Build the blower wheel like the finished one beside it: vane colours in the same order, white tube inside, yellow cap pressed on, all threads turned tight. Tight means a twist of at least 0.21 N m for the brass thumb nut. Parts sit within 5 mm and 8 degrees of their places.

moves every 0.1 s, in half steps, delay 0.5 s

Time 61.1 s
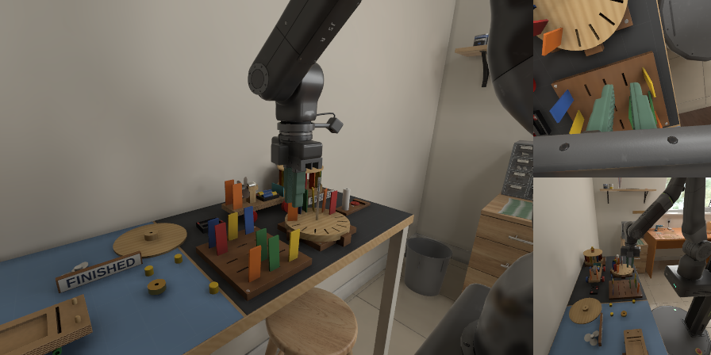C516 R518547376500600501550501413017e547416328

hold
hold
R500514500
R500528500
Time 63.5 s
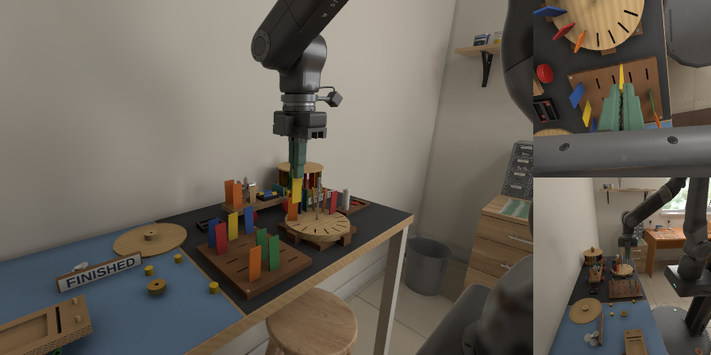C516 R520534388500600499554499416002e553413325

R501522497
hold
hold
hold
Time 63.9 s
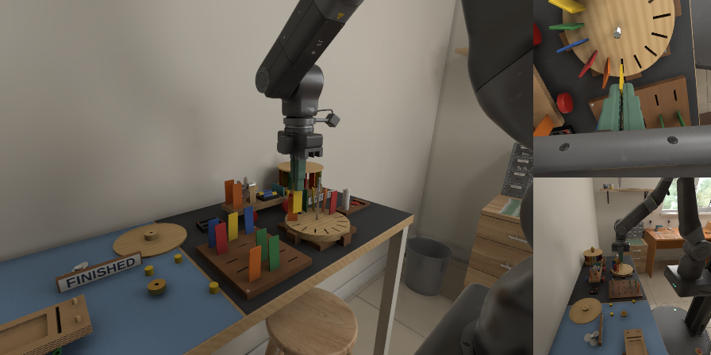C516 R522547398501600500548499412002e546420339

R499504498
R498508496
R498510496
R501510497
R502510499
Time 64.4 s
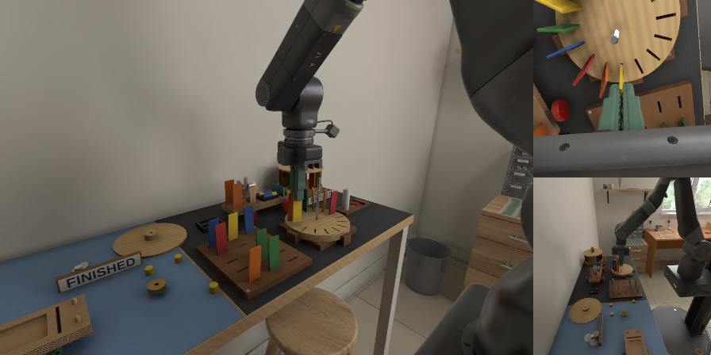C516 R522551398501600500548500412002e544422342

R502506499
hold
hold
R501506497
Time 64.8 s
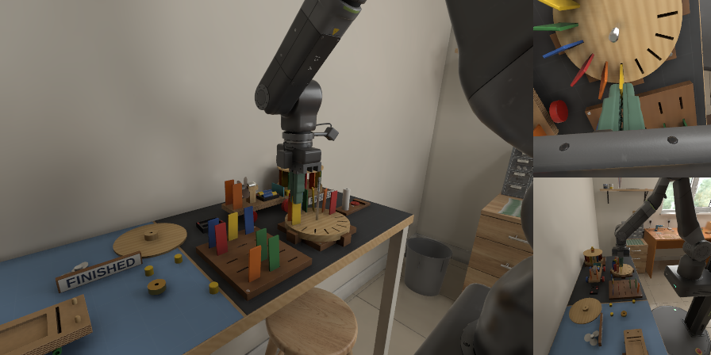C516 R521553398501600500548500412002e543423343

R499512498501500502511
hold
R502502499500500500500
hold
R501496497
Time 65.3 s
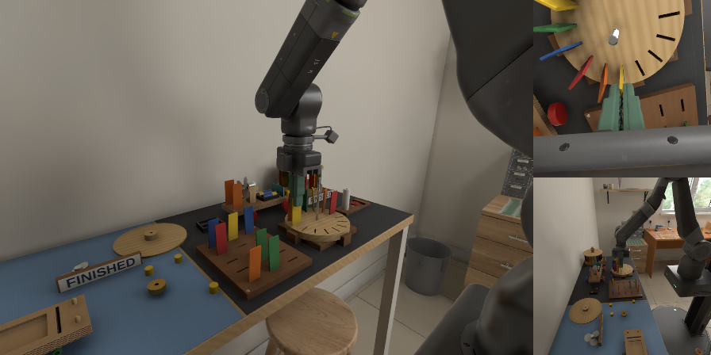C516 R522555398501600500548500412002e542423344

R501480497
R499464494
R484454470500494500500
R465452442500488500503
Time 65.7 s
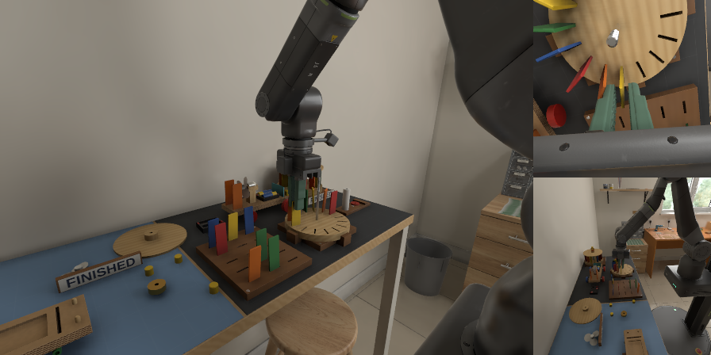C516 R522556398500600500548500412013e542424345

R448468414500484500500
R437490398500484500505
R436506396500484500500
R443516406498484501500
